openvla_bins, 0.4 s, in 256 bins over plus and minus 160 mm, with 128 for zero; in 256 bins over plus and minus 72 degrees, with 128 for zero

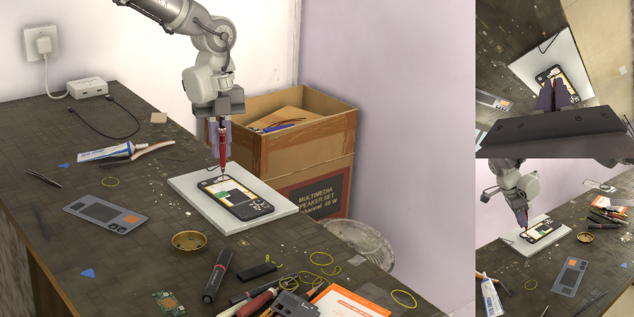R -32 -16 1352, 6 96 28, 97 -12 20, 10. Camera 667, 1 -89 -45

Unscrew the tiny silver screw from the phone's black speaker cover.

126 129 126 127 72 105 4
